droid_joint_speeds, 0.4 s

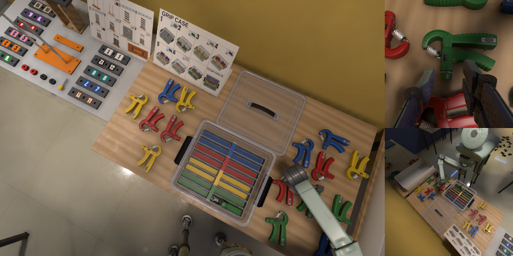R joints 74 111 -95 128 -99 100 137, 605 -206 92, 2 -57 -82, -100 -9 4, 36. Torso joints 606. Base. Camera 404 257 1090, 22 12 -97, 47 -88 0

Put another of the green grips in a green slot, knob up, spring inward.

[0.00, -0.01, -0.01, 0.00, -0.02, -0.01, 0.03, 0.70, 0.000, 0.000, 0.000, 0.000]
